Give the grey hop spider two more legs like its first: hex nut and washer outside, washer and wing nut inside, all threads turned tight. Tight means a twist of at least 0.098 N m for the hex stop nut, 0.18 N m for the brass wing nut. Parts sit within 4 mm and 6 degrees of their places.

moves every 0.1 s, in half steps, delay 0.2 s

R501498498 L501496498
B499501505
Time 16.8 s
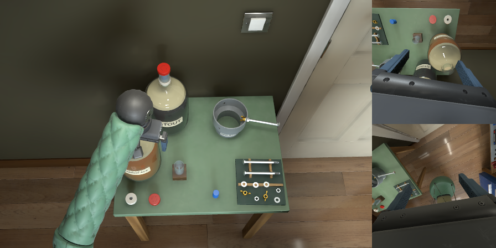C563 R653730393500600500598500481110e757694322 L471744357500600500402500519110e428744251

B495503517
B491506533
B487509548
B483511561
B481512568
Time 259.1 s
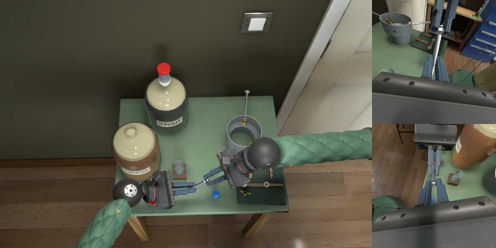C563 R518775340430570486462481590013e680759358 L509787338592534519520500402008e412753211

R502496499566434512500
R501498498575424515500
R503496497580420516500e499484502
R504496499580420516500
R504496499580422516500
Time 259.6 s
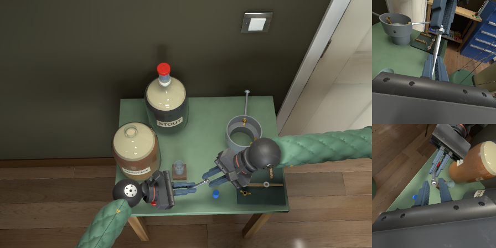C563 R518775339430571486434444550022e680756359 L509787338592534519520500402008e412753211

R501498498579422514500
R501496498579420514500
R501496498579418514500
R504496499577422515500e496492501
R502496499578422517500
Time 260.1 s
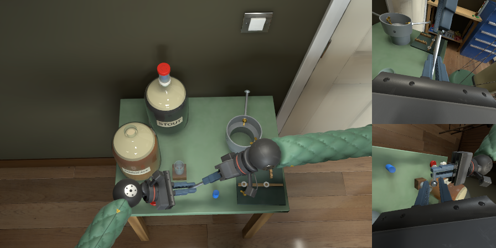C563 R518775339431571487442434453022e681752359 L509787338592534519520500402008e412752211

R501496498578422517500
R501498498579420514500
R504496499579420514500e494490502
R504496499580420516500
R504496499577422515500
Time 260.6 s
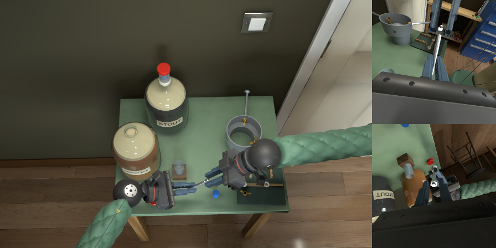C563 R518775339430571487504486401022e681749359 L509787338592534519520500402008e412752211

R501498498579420514500
R501498498579422514500e494494502
R501498498578420517500
R504496499577420515500
R504496499579420514500
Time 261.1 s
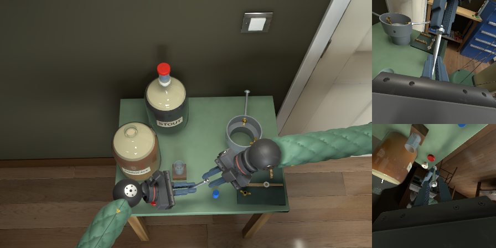C563 R518775339430571487563553443022e681746359 L509787338592534519520500402008e412753211

R501496498580420516500e496494501
R501496498580420516500
R501496498580420516500
R503498497577422515500
R502496499573428514500
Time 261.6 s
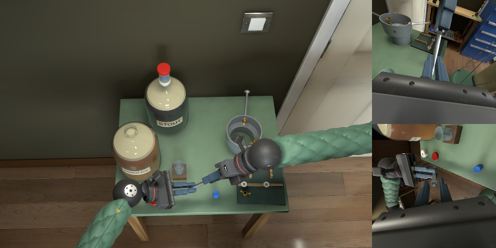C563 R518775339430570487561569540022e682744360 L509787338592534519520500402008e412752211

R502496499564436512478
R503498497524478503500
R503498497476526495500e490500501
R501496498440560488500
R502496499425574487500
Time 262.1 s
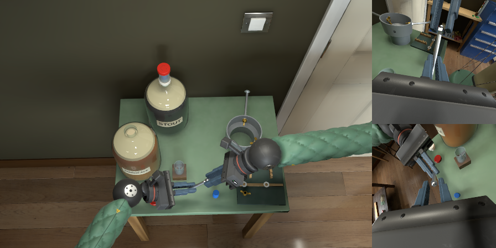C563 R518775339430570487519537591021e682743360 L509787338592534519520500402008e412752211

R502496499421580486500
R502498499421580486500
R501496498423578485500
R501496498421580486500e494512500
R501496498421580486500
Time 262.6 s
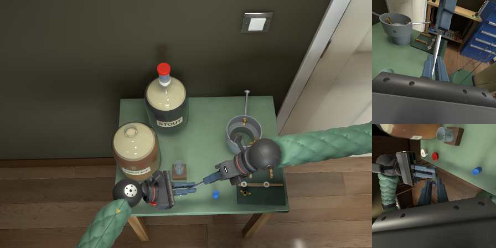C563 R518775339430570487566570527013e682745360 L509787338592534519520500402008e412753211

R504498499421580486500
R504500499423580485500
R502498499421580486500e492508500
R502496499421580486500
R501496498423580485500
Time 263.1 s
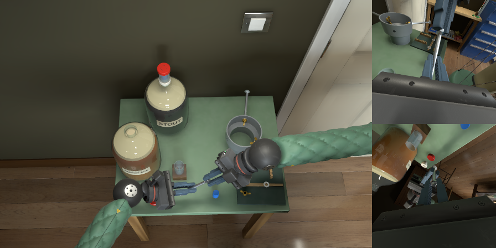C563 R518775339430570487559545433013e681747359 L509787338592534519520500402008e412752211

R503496497420582484500
R503498497420582484500
R504498499423578485500
R502498499423578485500
R501498498423580485500
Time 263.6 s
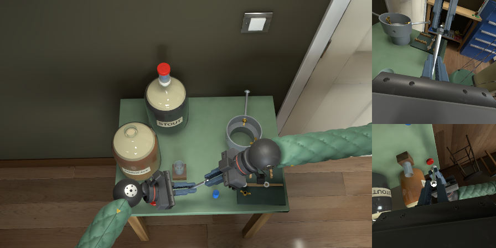C563 R518775339430571487495476403013e681749359 L509787338592534519520501402008e412753211

R503498497420582484500e489514499
R503498497423580485500
R503496497421580486500
R501498498421578486500e489516499
R501496498423578485500
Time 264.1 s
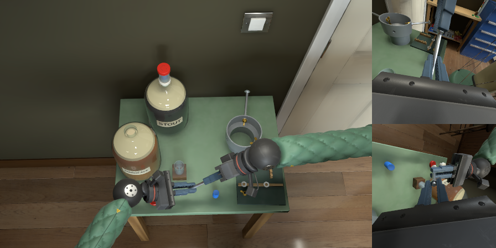C563 R518775339430570487437431466013e681752359 L509787338592534518519501402008e412753211

R501496498420580484500
R503496497420580484500
R503498497425574487500
R501496498432568489500
R501496498454546491500e489510499
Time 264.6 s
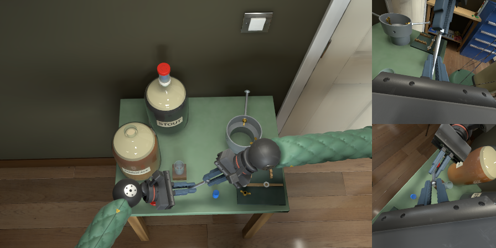C563 R518775339430571487438450561013e680756359 L509787338592534519520500402008e412753211

R501496498478522496500
hold
hold
R503496497504496501510
R503496497524474505509
